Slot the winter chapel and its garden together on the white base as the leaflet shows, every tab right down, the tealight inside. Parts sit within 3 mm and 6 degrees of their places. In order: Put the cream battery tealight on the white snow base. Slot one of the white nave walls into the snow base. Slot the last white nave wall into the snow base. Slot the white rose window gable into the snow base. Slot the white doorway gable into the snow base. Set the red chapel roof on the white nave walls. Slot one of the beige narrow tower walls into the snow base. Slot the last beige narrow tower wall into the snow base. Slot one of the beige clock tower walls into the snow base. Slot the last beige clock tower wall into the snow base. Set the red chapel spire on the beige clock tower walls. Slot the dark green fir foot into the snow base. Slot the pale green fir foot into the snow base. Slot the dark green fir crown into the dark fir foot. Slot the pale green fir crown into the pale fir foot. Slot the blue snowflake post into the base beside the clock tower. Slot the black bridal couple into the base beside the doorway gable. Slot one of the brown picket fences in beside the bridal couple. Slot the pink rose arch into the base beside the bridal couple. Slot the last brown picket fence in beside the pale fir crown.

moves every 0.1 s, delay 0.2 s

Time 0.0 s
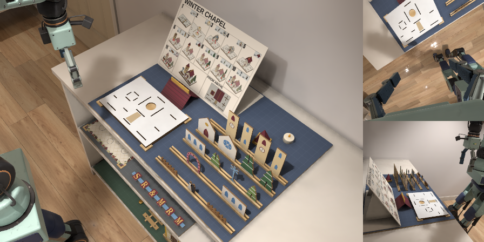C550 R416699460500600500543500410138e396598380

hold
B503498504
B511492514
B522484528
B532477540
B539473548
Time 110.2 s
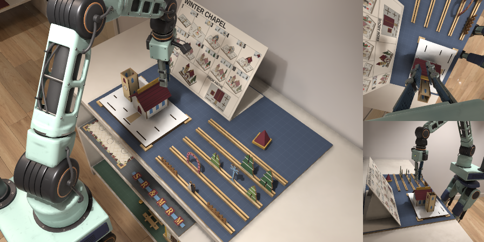C550 R491727478499600500481500402028e451617413

R550509480500481500500
R550509480500481500500
R549510480500482500500
R549511480501482499500
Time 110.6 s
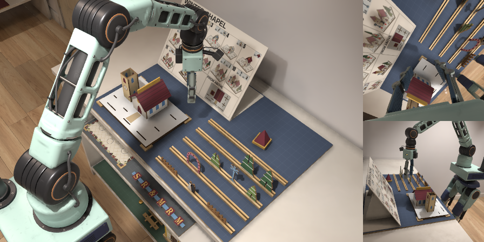C550 R513731469500600499510499401072e464622411

R549511480501481499500
R550511479500481499500
R549511481500481500500
R548512481500481500500
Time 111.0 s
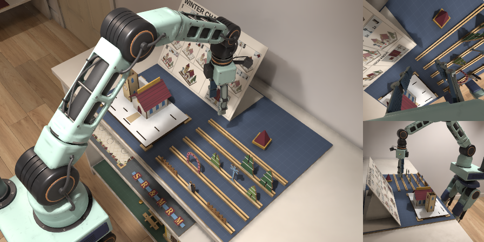C550 R535736460500600500538500408072e477630407

R546512481500482499500
R543511482500482499500
R538509485501483499500
R533508487501486499500
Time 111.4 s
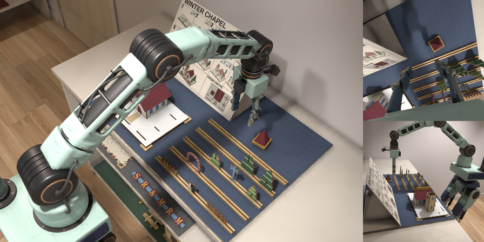C550 R555741452500600499563499422072e490642404

R524506490500488499500
R516504494500491500500
R508502497500495500500
R503501499
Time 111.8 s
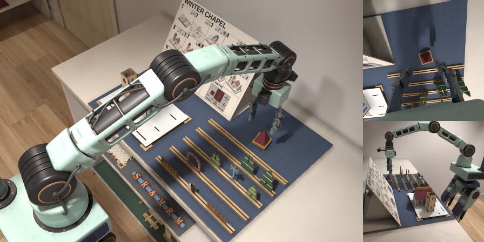C550 R568744446500600499578500437072e497651401

R500500500
hold
hold
R500505500
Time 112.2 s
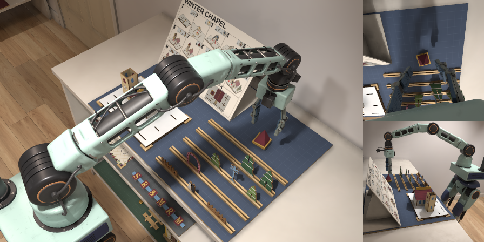C550 R569744446500600499579500439072e498652401

R500512500
R501520500
R501525501500500499500
R500528501
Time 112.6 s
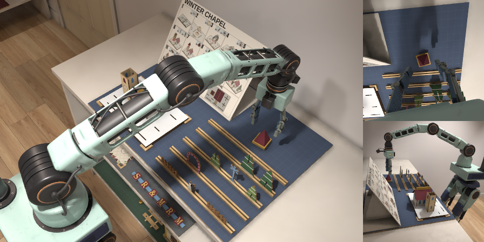C550 R570748446500600499579500439072e498654402

R500528501
R500524500
R500518500
R500513500
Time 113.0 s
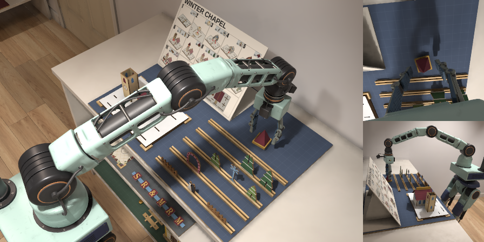C550 R570760446500600499579499439072e500660403

R500508500
R500503500
hold
R500500500500500500467
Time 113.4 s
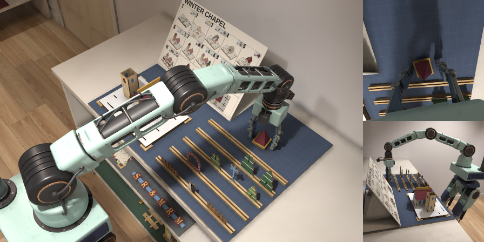C550 R570764446501600499579499439072e500662403

hold
hold
hold
hold
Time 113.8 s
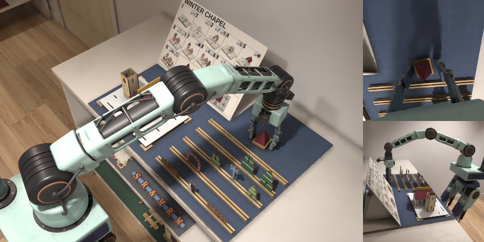C550 R570764446501600499579499439053e500662403

hold
R500499500
R501492500
R501483500
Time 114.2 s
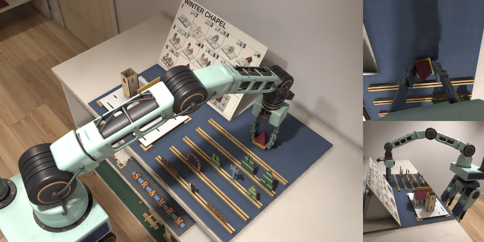C550 R570764446501600499579499439049e500662403

R494477503
R484475507
R473474512499501500500
R465474516
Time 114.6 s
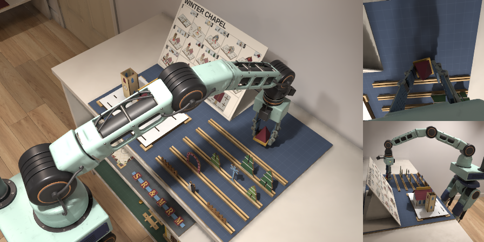C550 R568757447501600500579499439049e498654403

R459476518500502501500
R456478520500502501500
R454479521500502501500
R453481521500502501500
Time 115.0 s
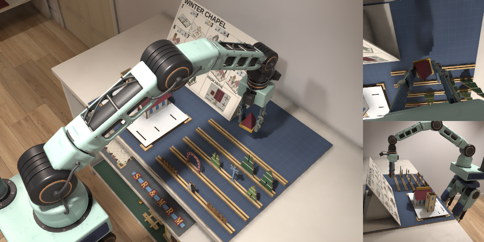C550 R552746454501600500578499437049e487639405

R453482521500502501500
R453483521499502501500
R452484522499502501500
R451486522500502501500
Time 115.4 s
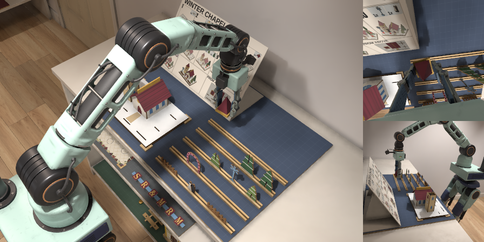C550 R532738463501600500576499435049e475628408

R452487521500503501500
R452487522500503500500
R452488522500502500500
R452489522500502501500
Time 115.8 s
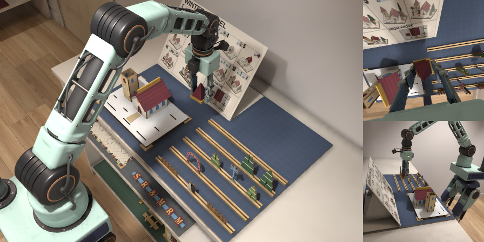C550 R510732473501600499573499432049e463621410

R452490522500503501500
R451491522
R451492522500502500500
R451494522500502500500
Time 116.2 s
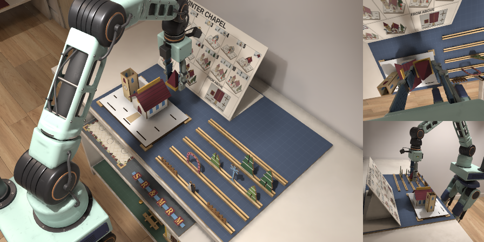C550 R489727483501600499570499429049e453618413

R452497522500502501500
R453500521500502501500
R458503519
R463505517501501500500
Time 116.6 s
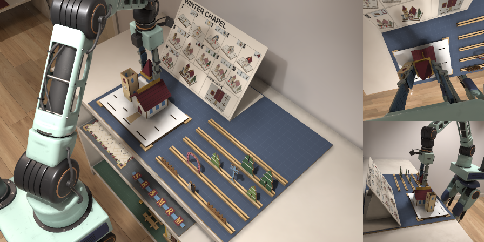C550 R468725492501600499568499427049e444618417

R474506512
R484506507
R493505503500501501500
R498503501
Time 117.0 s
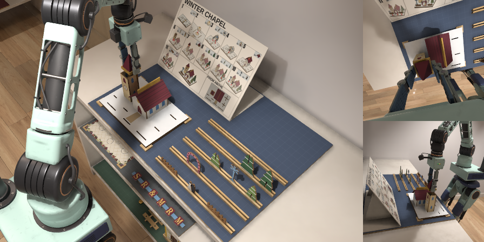C550 R453727499501600500567499426049e440620421

R500502500
hold
R500500500
hold
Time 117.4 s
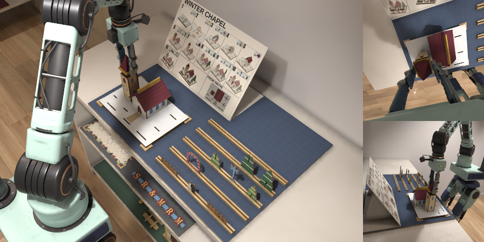C550 R452728499500600500566499425049e440621422

hold
R500501500
R499503501
R499504501
R500505500
R500505500
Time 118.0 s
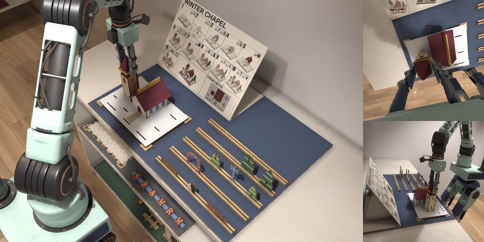C550 R452729499500600500566499425049e440621422

R500505500
R500505500
R500505500
R500505500
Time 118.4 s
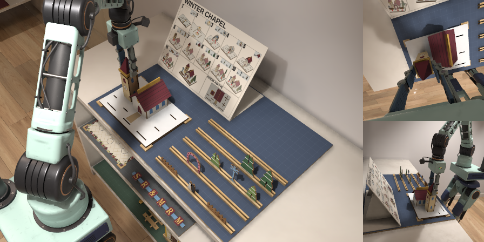C550 R452731499500600500566499425049e440622423

R500505500
R500505500
R500505500
R500500500
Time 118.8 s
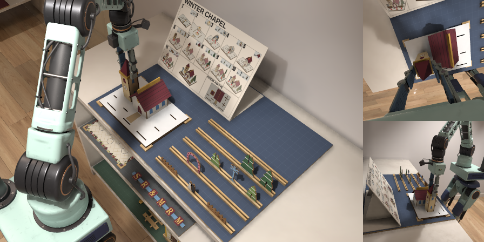C550 R452733500500600500566500425049e440622423

hold
hold
hold
hold
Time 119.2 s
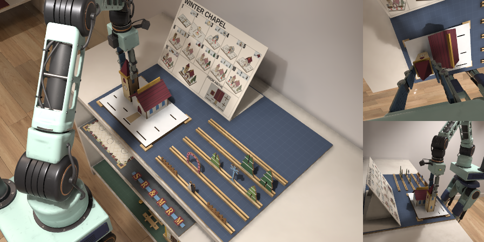C550 R452733500500600500566500425049e440622423

hold
R500500500500500500515
R501500500
hold
hold
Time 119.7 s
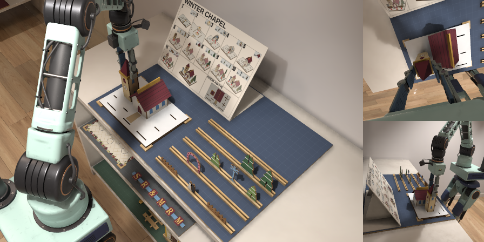C550 R452733499500600500566499425055e440622423

hold
R500491499
R500480499500500500460
R503471502500503500460
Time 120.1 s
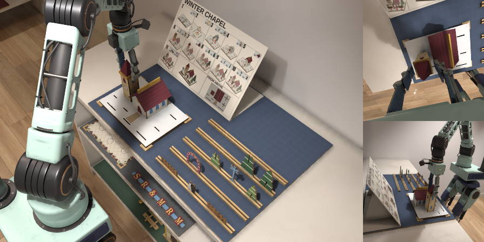C550 R452733499500600499566499425064e440622423

R507468506500506500460
R514469506500508500464
R520475502500510500500
R526481497500512500500
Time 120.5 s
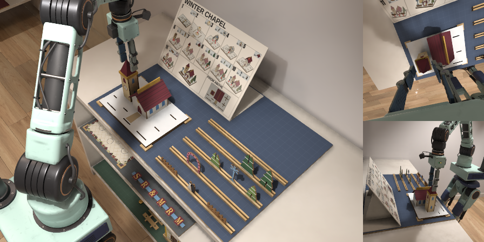C550 R454720501500600500562500422040e440619420

R530486492499513500500
R534491485500514500500
R537496479500515500500
R539500474500516500500
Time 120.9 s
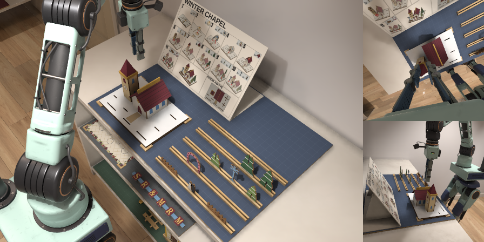C550 R466712499500600500546499411022e443618417

R540503471500517500500
R541505469500517500500
R542507466499518500500
R540510465499518500500
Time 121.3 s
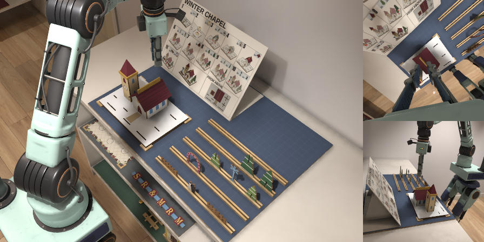C550 R483713487500600500523500403022e448615411

R539511464500518500500
R539511463500518499500
R538512463500518499500
R537514463500518500500
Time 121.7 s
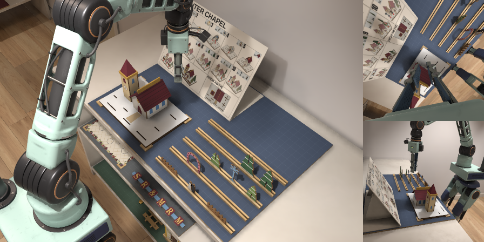C550 R501717471500600500495500400022e453613407

R537514463500517500500
R537514462499517500500
R536515462499516499500
R536515462500516499500
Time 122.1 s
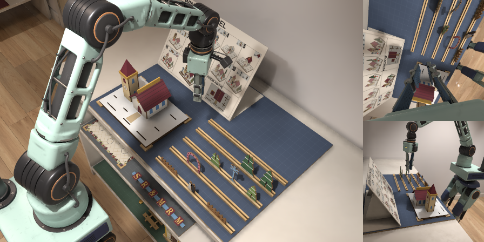C550 R518723455500600500469500405022e459614404

R535515462500515500500
R535515462500515500500
R534515464500514499500
R531515466500512499500
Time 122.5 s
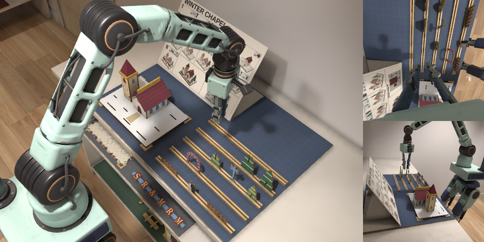C550 R533730438499600500447500415022e468618401

R529514469500511500500
R526512472500510500500
R522511475500508499500
R517509481500507499500
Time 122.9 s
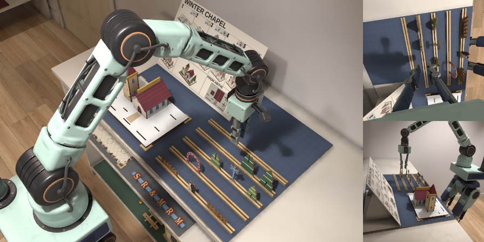C550 R547736424499600500432500427022e476623399

R511507488500505499500
R506504494
R502501498500501500500
hold
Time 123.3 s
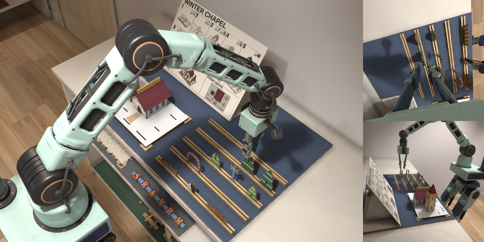C550 R553740416500600500426500433022e480625397

hold
R499506500
R499513499499500500500
R500517499
